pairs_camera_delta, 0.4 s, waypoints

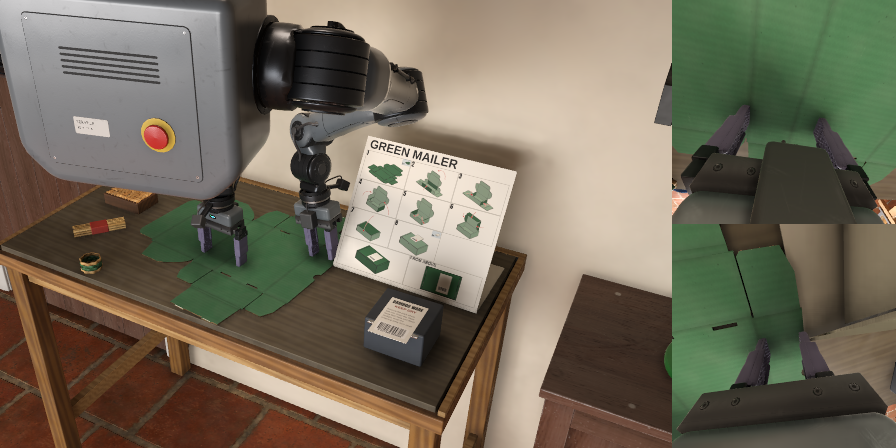R -29 62 1604, 12 90 43, 83 14 -54, 42. L -257 65 1611, -1 85 52, 84 29 -46, 93. Base. Camera 927, 2 -85 -52

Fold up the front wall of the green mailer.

R: position x=-2 y=+1 z=+0 rotation rx=-0.1 ry=+1.1 rz=-0.8 grip=+2 | L: position x=-6 y=+12 z=+3 rotation rx=-0.5 ry=-0.6 rz=+0.3 grip=+1 | base forward=+0 left=+0 turn_left=+0.0
